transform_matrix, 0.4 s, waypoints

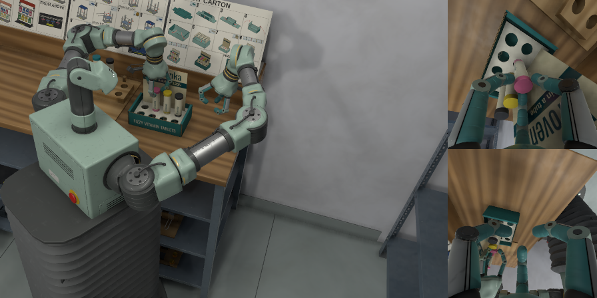R 535 -6 190, -17 30 -94, -96 -26 9, 37, tips 0 -27 132, 23 13 133, -23 13 133. L 481 238 143, 12 8 -99, -1 100 8, 33, tips 0 26 146, 20 -12 147, -21 -11 146. Base. Camera -488 -899 1232, 58 46 -68, 69 -72 11
right matrix: 0.221 -0.961 -0.168 0.535 -0.918 -0.263 0.297 -0.006 -0.330 0.089 -0.940 0.190; gripper: 0.037; thumb: 0.000 -0.027 0.132; index: 0.023 0.013 0.133; middle: -0.023 0.013 0.133
left matrix: -0.993 -0.007 0.121 0.481 0.002 0.997 0.078 0.238 -0.121 0.077 -0.990 0.143; gripper: 0.033; thumb: 0.000 0.026 0.146; index: 0.020 -0.012 0.147; middle: -0.021 -0.011 0.146
base: 0.000 0.000 0.000

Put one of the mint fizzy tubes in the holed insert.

right matrix: 0.221 -0.961 -0.169 0.535 -0.918 -0.264 0.297 -0.006 -0.330 0.089 -0.940 0.190; gripper: 0.038; thumb: 0.000 -0.027 0.133; middle: -0.024 0.013 0.133
left matrix: -0.993 -0.007 0.121 0.479 0.002 0.997 0.078 0.238 -0.121 0.078 -0.990 0.153; thumb: 0.000 0.025 0.146; index: 0.021 -0.012 0.146; middle: -0.021 -0.012 0.146
